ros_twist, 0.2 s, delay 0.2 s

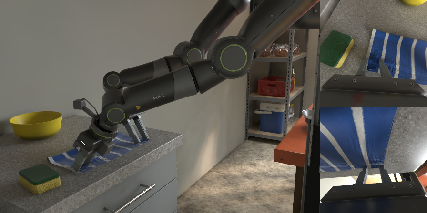R 529 -99 18, -37 38 -85, -71 -70 0, 34. L 708 61 18, 46 -37 -81, -62 -79 1, 33. Camera 635 858 351, -17 -96 -23, -98 19 -3

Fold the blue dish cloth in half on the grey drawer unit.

right_twist: {linear: {x: 0.001, y: 0.001, z: 0.000}, angular: {x: 0.00, y: 0.00, z: 0.00}}
right_gripper: {position: 0.034}
left_twist: {linear: {x: 0.005, y: 0.003, z: 0.000}, angular: {x: 0.00, y: 0.00, z: 0.00}}
left_gripper: {position: 0.034}
